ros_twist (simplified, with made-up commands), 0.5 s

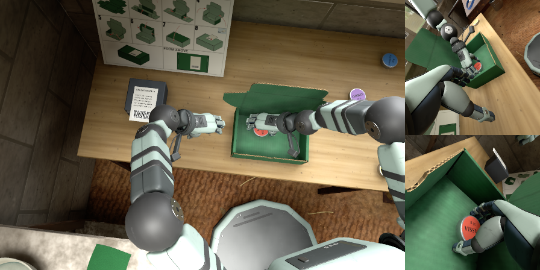R 484 -42 15, 0 0 -100, 60 80 0, 64, tips 12 1 105, 18 77 105, 4 78 105, -11 77 102. L 500 150 153, 0 0 -100, 9 100 0, 76, tips 12 5 104, 18 -84 106, 3 -84 105, -11 -84 102. Base. Camera 306 229 1040, 21 -8 -97, -31 -95 1

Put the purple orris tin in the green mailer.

right_twist: {linear: {x: -0.036, y: 0.009, z: 0.175}, angular: {x: 0.00, y: 0.00, z: 0.00}}
right_gripper: {position: 0.064}
right_thumb: {thumb_x: 0.000, thumb_y: 0.000, thumb_z: 0.000}
right_index: {index_x: 0.000, index_y: 0.000, index_z: 0.000}
right_middle: {middle_x: 0.000, middle_y: 0.000, middle_z: 0.000}
right_ring: {ring_x: 0.000, ring_y: 0.000, ring_z: 0.000}
left_twist: {linear: {x: 0.000, y: 0.000, z: 0.000}, angular: {x: 0.00, y: 0.00, z: 0.00}}
left_gripper: {position: 0.076}
left_thumb: {thumb_x: 0.000, thumb_y: 0.000, thumb_z: 0.000}
left_index: {index_x: 0.000, index_y: 0.000, index_z: 0.000}
left_middle: {middle_x: 0.000, middle_y: 0.000, middle_z: 0.000}
left_ring: {ring_x: 0.000, ring_y: 0.000, ring_z: 0.000}
cmd_vel: {linear: {x: 0.000, y: 0.000}, angular: {z: 0.000}}
